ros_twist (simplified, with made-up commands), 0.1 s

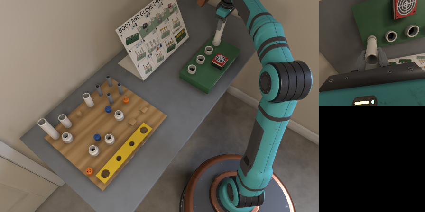R 723 -401 174, 0 0 -100, -25 97 0, 32. Base. Camera 156 432 989, 40 -30 -87, -60 -80 0

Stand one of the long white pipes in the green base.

twist: {linear: {x: -0.001, y: 0.001, z: -0.004}, angular: {x: 0.01, y: -0.01, z: 0.22}}
gripper: {position: 0.022}
cmd_vel: {linear: {x: 0.000, y: 0.000}, angular: {z: 0.00}}
